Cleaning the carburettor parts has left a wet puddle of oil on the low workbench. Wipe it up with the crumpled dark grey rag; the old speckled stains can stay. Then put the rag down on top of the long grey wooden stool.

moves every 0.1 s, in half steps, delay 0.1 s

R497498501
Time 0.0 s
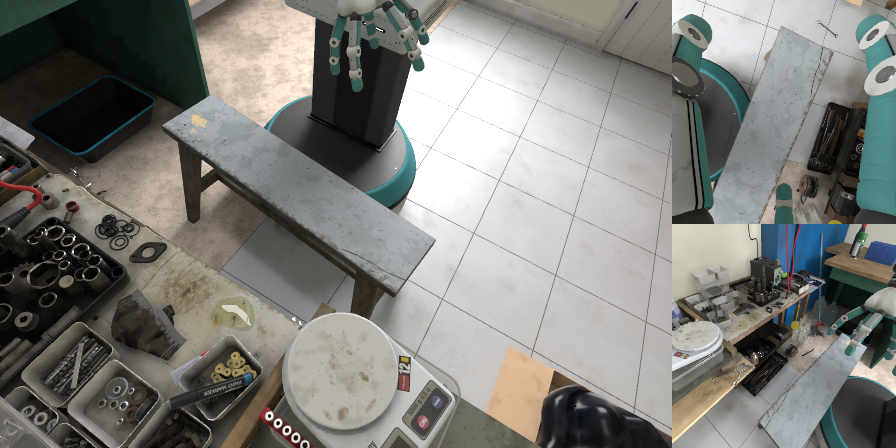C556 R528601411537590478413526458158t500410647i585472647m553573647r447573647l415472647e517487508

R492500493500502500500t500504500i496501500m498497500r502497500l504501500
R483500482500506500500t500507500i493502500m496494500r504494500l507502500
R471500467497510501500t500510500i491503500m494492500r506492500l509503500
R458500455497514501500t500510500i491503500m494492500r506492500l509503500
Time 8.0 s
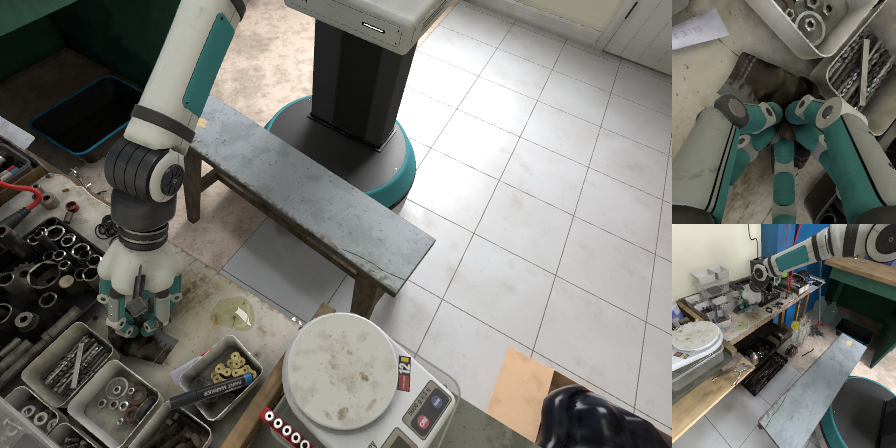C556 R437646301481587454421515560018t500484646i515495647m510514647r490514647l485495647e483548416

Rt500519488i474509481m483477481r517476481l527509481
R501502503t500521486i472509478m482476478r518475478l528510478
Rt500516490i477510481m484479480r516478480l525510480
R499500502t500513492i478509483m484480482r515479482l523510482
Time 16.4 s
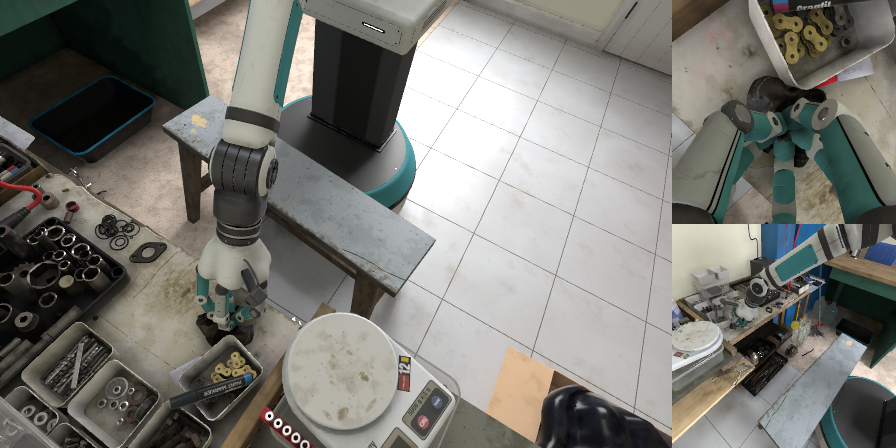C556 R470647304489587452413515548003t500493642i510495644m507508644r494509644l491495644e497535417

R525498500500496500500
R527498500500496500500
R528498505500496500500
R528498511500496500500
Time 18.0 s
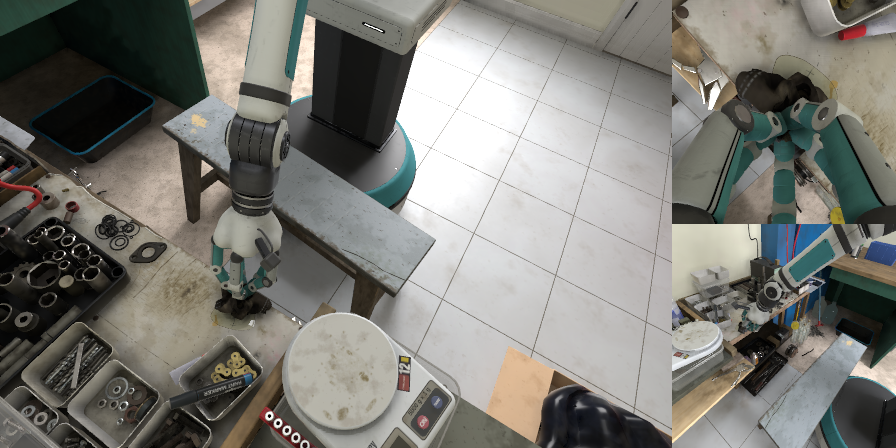C556 R474647316489587452413515548003t500493642i510495644m507508644r494509644l491495644e498526422

R470498503500506500500
R470498496
R469498492500504500500
R473498485
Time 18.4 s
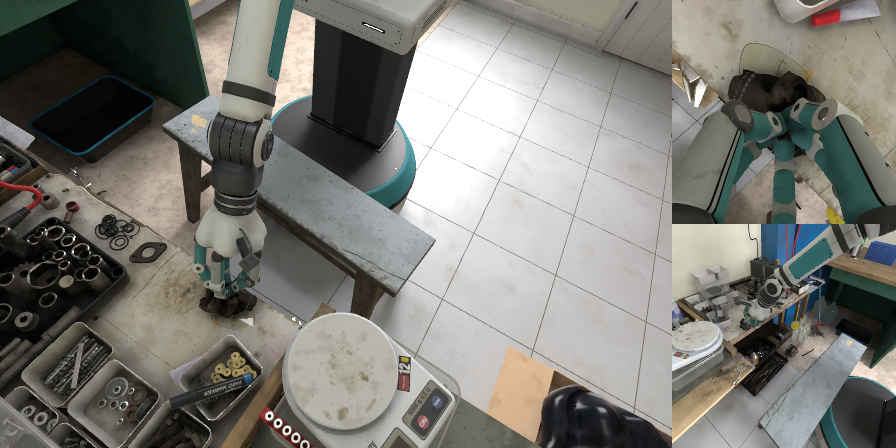C556 R467647316487587453415515551003t500493642i510495644m507508644r494509644l491495644e495527422

R480498479
R488498473
R497498470
R510496470497498501500
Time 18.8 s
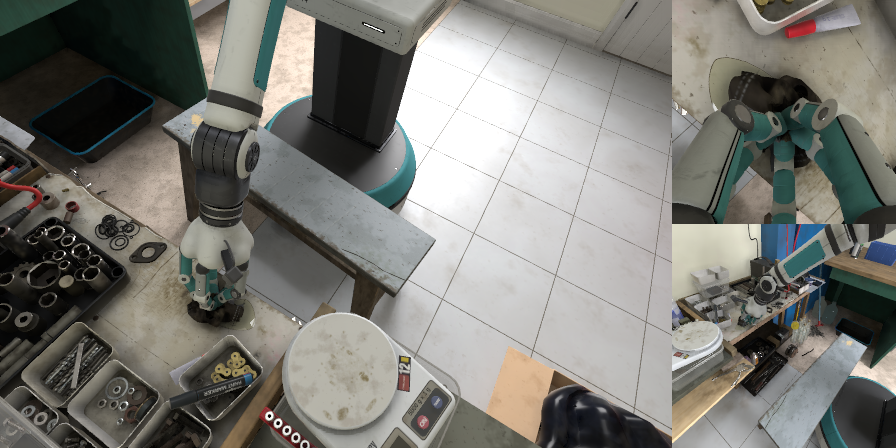C556 R463647312487587453416515552003t500493642i510495644m507508644r494509644l491495644e493531420

R517498474
R524496478498496499500
R528498484498494499500
R528498490
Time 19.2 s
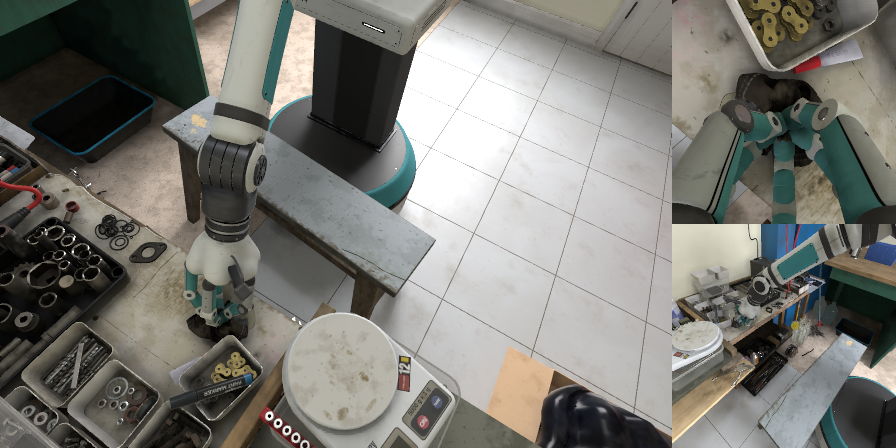C556 R467647305488587452414515549003t500493642i510495644m507508644r494509644l491495644e495535417

R527498494500496500500
R527498496500496500500
R523498499500496500500
R523496501500496500500
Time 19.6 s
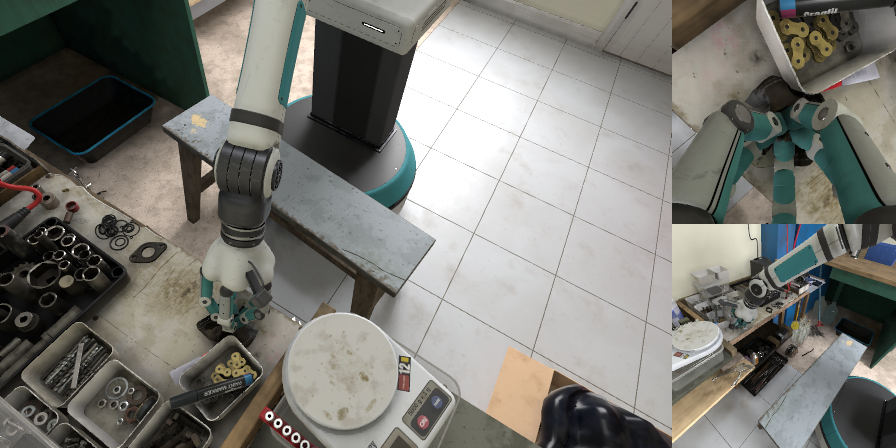C556 R473647303489587452413515547003t500493642i510495644m507508644r494509644l491495644e497535416

R527496502500496500500
R528498505500496500500
R527498509500496500500
R524498516500496500500
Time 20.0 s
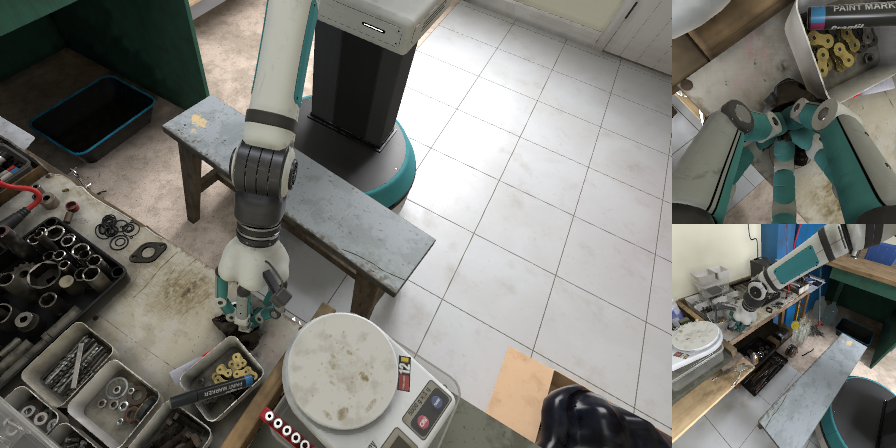C556 R478647304490587452412515544003t500493642i510495644m507508644r494509644l491495644e500534417

R520498523
R512498529
R502498532
R493498534501502498500
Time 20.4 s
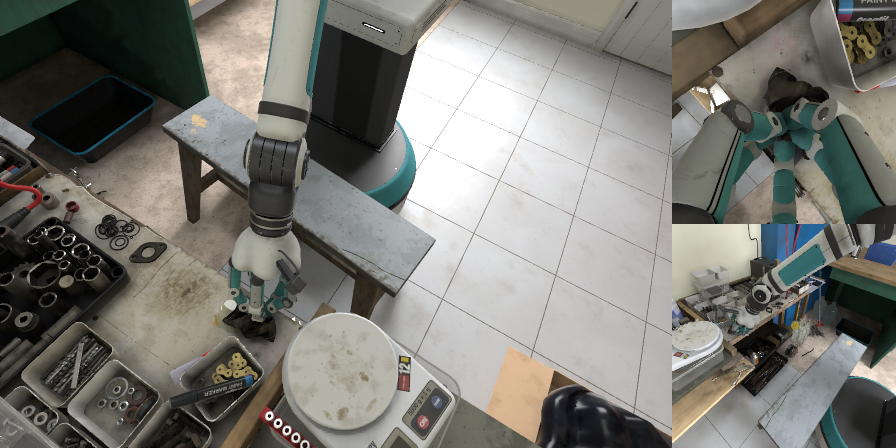C556 R482647308491587452411515543003t500493642i510495644m507508644r494509644l491495644e502530418

R483498532
R476498528500504500500
R474498521500504500500
R484498511
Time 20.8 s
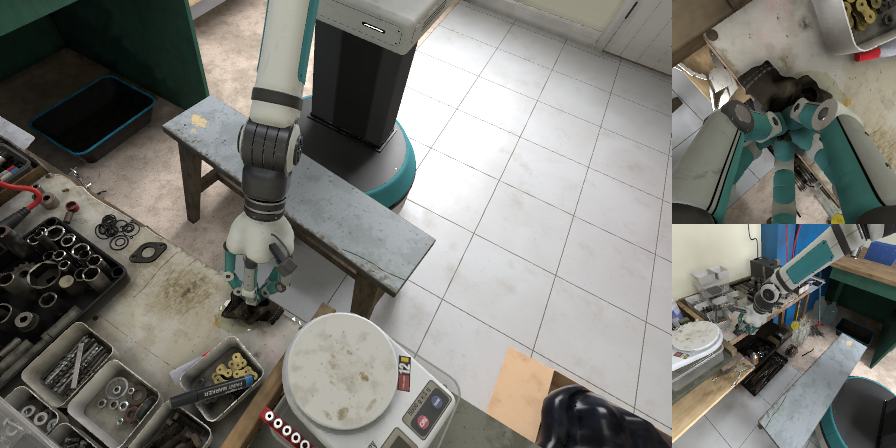C556 R479647314490587452412515545003t500493642i510495644m507508644r494509644l491495644e500526421

R494498504500502500500
R499496502
hold
hold
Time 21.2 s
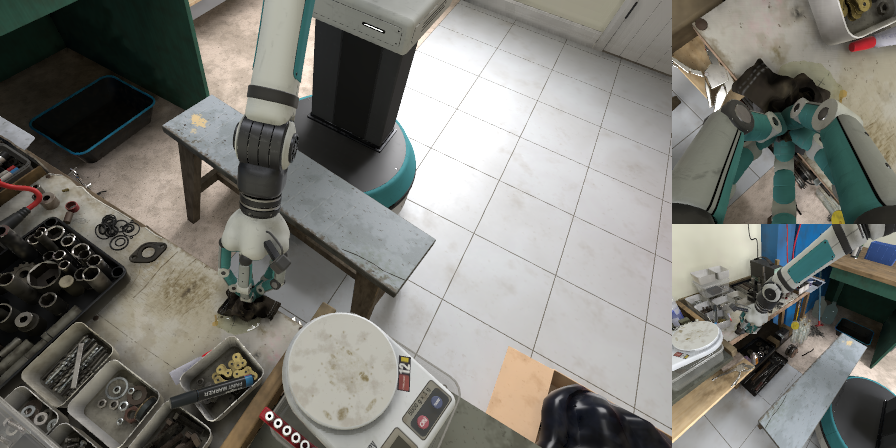C556 R477647315490587452413515546003t500493642i510495644m507508644r494509644l491495644e499526422

R499498502
R492498504
R480498508500502500500
R472498510500504500500
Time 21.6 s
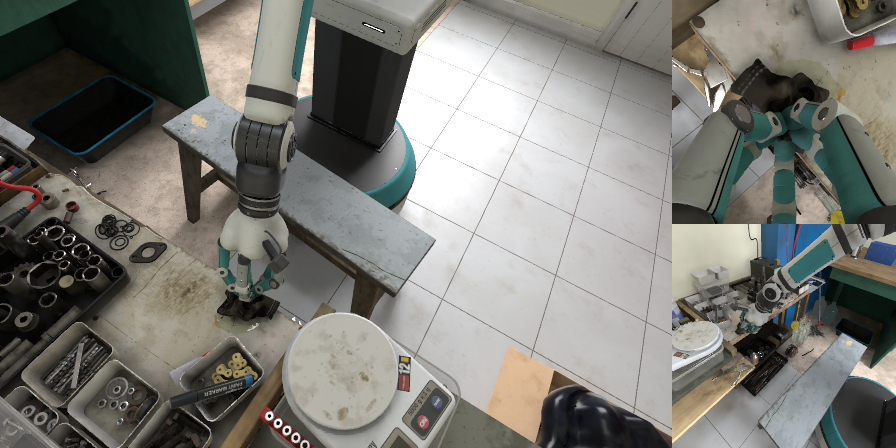C556 R476647316490587452413515546003t500493642i510495644m507508644r494509644l491495644e499526422

R470496509500506500500
R469496505500506500500
R470498501500504500500
R470498496500504500500
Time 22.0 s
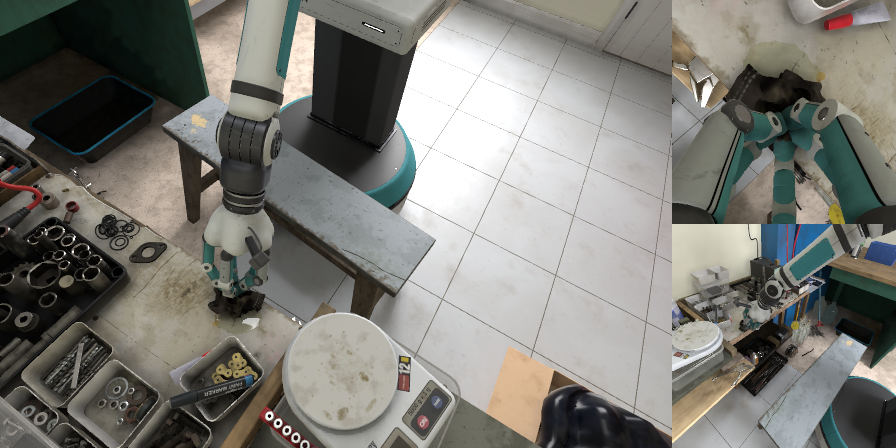C556 R470647317488587453414515550003t500493642i510495644m507508644r494509644l491495644e497526422

R469498492500504500500
R473498485500504500500
R480498479
R488496473
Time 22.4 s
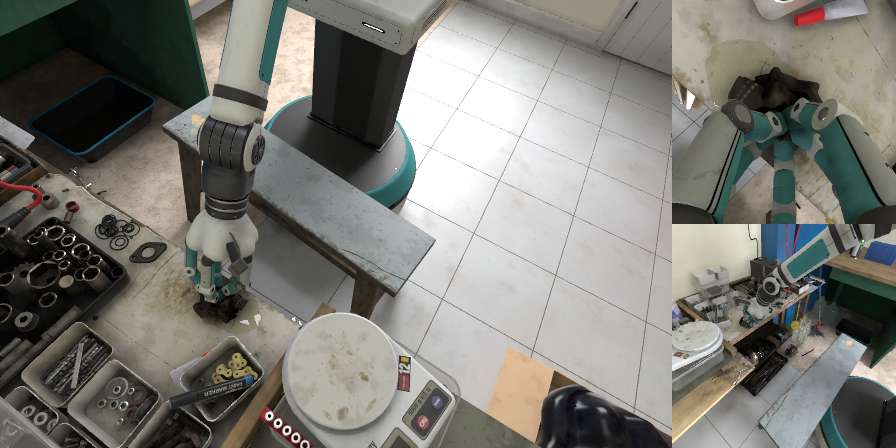C556 R463647314486587453416515552003t500493642i510495644m507508644r494509644l491495644e494529421

R497498472498498499500
R508498469
R518498472497496501500
R525496476
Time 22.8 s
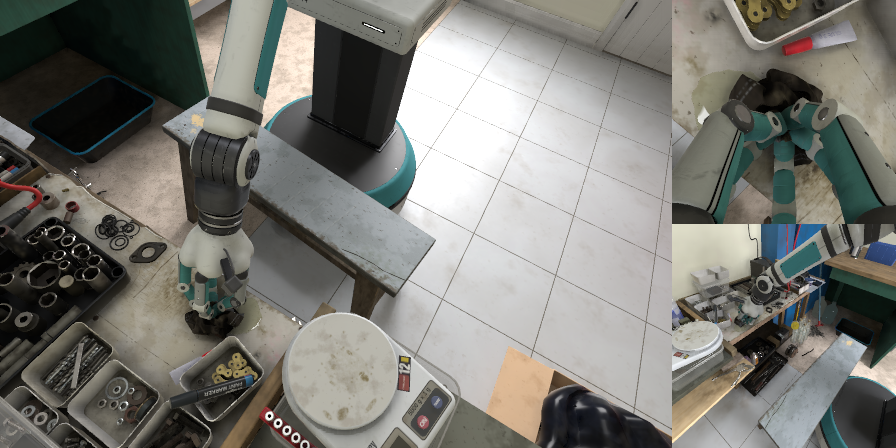C556 R463647307487587453415515551003t500493642i510495644m507508644r494509644l491495644e494534418

R528498484500496500500
R528498490500496500500
R527496494500496500500
R527496496498496499500
